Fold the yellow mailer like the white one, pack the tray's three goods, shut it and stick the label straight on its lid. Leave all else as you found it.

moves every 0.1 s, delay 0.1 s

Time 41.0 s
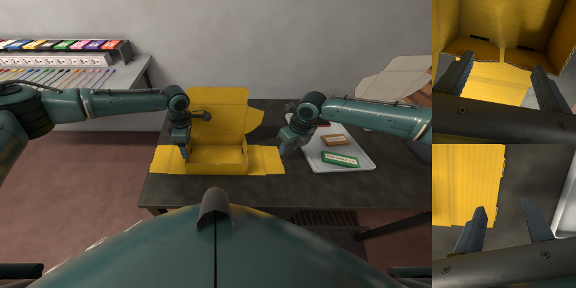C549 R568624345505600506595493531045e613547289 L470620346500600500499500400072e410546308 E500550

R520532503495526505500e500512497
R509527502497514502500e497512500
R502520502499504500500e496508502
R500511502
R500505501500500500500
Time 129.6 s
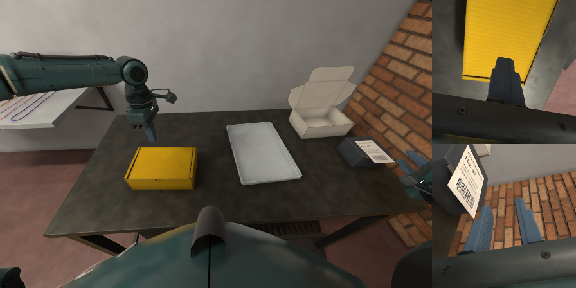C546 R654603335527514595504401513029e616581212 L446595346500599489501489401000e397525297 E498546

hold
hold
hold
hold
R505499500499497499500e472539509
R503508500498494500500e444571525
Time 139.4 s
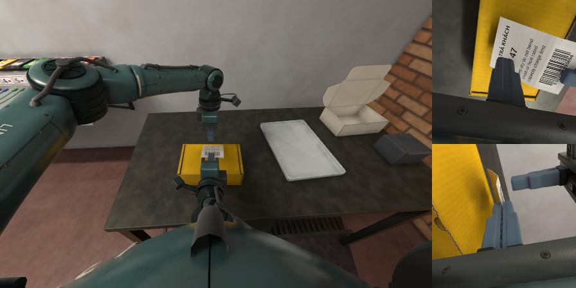C546 R494603336499524597500403524000e559615253 L493604356500599489501489401000e440534312 E498546

R495523500 L499523499
R499519500 L499541499
R500517500 L499536499
R500515500 L499522500
R500509500 L500513500
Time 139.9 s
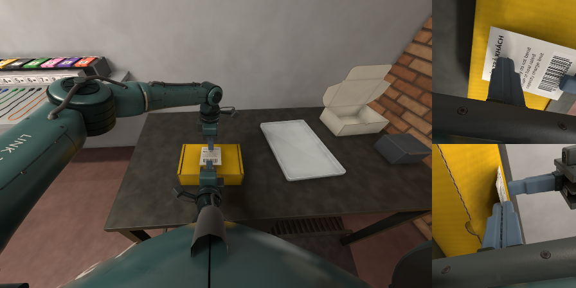C546 R492614336498524597499403524000e560616251 L493617355500599489501489401000e441542312 E498546

R500504500 L500509500
L500506500
R500500500
hold
hold
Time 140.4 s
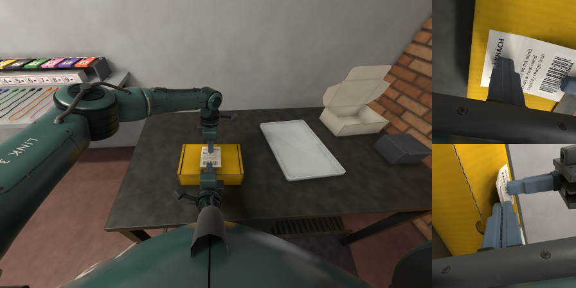C546 R492617336498524597500403524000e560616251 L493620356500599490501490401000e441544312 E498546

L500506500
Re505498509
Re509496517
R500500500500500500512e509495518
R500499500e506497512
R500497499
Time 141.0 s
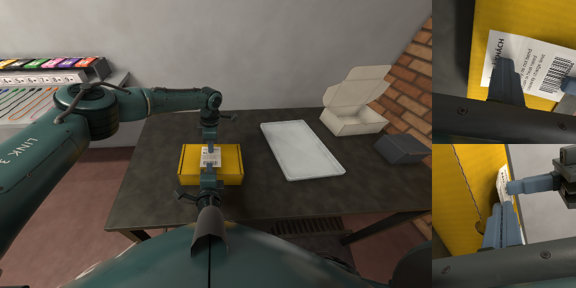C546 R492616336498524597500403524000e563614256 L493620356500599490501490401000e441544312 E498546

R501496488
R502496473500501500500
R503504470498502499500e505502488
R503513476496502500500e506500497
R502522489494501500500e504499500
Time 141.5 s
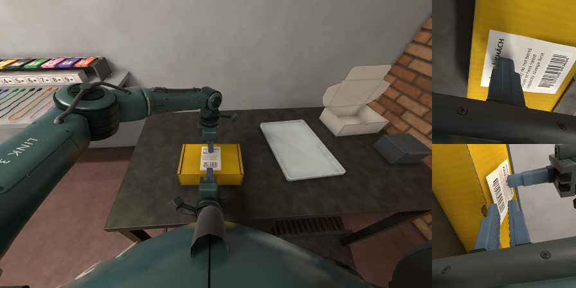C546 R493616327499525597500403525012e565615254 L493620356500599490501490401000e441544312 E498546

R501527500492500500500e501500500
R500520508e498500500
R500509512498500500500e496501499
R500502509
hold
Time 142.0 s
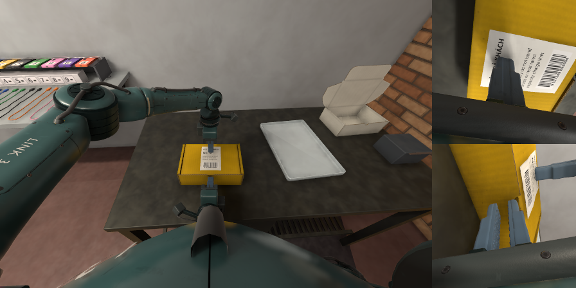C546 R494625327500534594500406534012e565615253 L493620356500599490501490401000e441544312 E498546

hold
R500500502 L500506492e496497500
L500507485
L500507479
L500508477
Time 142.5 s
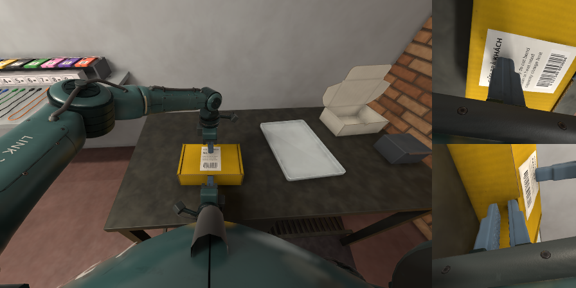C546 R493625326500534594500406534012e565615253 L493620354500600492501492400000e439542312 E498546

L501508476
L501508476
L500507476
L500507476
L500507476e494499500
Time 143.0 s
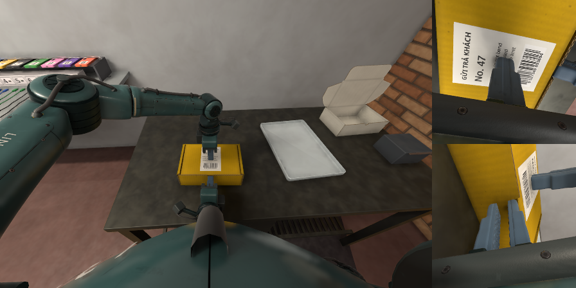C546 R493625326499534594500406534012e565615253 L493620346500600493501493400000e434539312 E498546

L500507476e495498499
L500507477e494500499
L500507477e495499499
L500507476
L500507477
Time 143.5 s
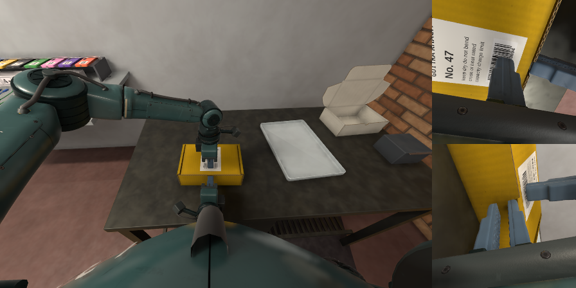C546 R493625326499534594500406534012e565615253 L493620337500600492501492400000e431537311 E498546

L500507483
hold
hold
hold
R508494490500500500540e509500498 L496486493497501500540
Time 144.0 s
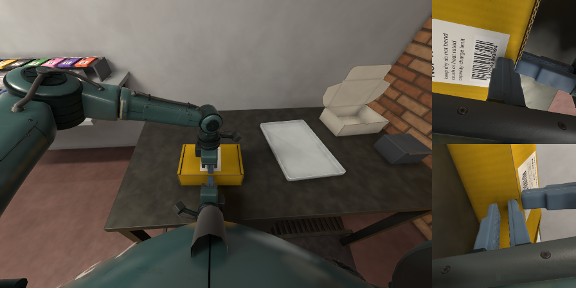C546 R493625326499534594500406534012e565615253 L493621332500600492501492400000e429536311 E498546

R516487479500500500540e520498498 L491467492497501500540
R526482483500500500540e527495495 L480461497499500500540
R534479495500500500532 L468467498499500500540
R538478501 L461473498500500500535
R538477502 L459475497e463484483
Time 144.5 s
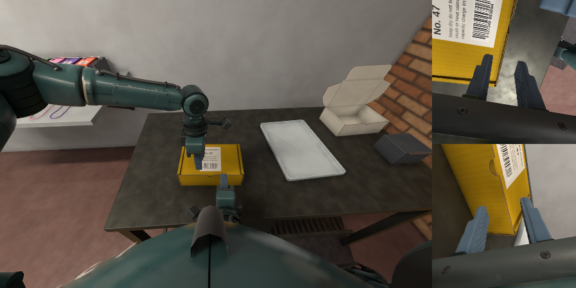C546 R506617320499534594500406534046e576613251 L482605330500599490500490401033e419528308 E498546

R538477502 L458476497e464486481
R538477502 L458477497e465488479
R538477502 L458477497e468490478
R535479502 L461479498e471492478
R521487501 L477487499
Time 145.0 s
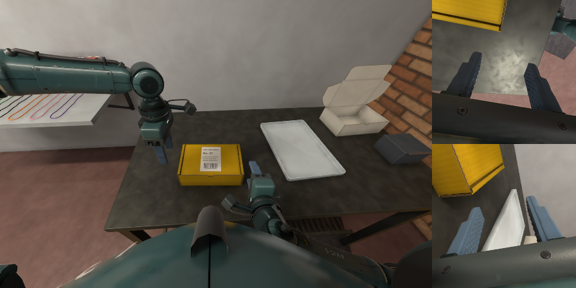C546 R529603322499534594500406534055e600602250 L457591328500600490500490400055e396520294 E498546

R507496500 L493496499
L499500500
hold
hold
hold
L501501500
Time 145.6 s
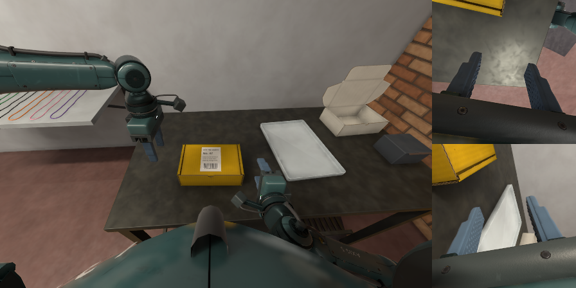C546 R531602322499534594500406534055e601601250 L455590328500600490500490400055e394520293 E498546

L502501500
hold
hold
hold
hold
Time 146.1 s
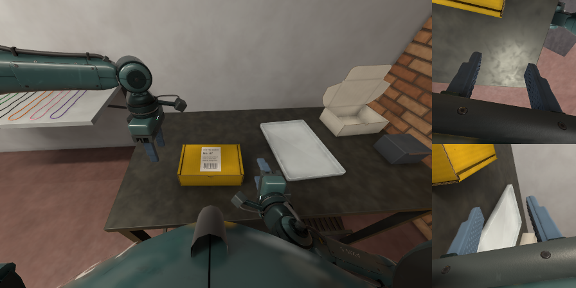C546 R531602322499534594500406534055e601601250 L456590328500599490500490401055e395520293 E498546

hold
hold
hold
hold
hold
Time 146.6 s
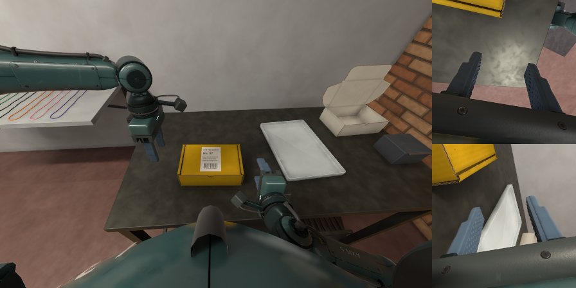C546 R531602322499534594500406534055e601601249 L456590328500599490500490401055e395520293 E498546

done
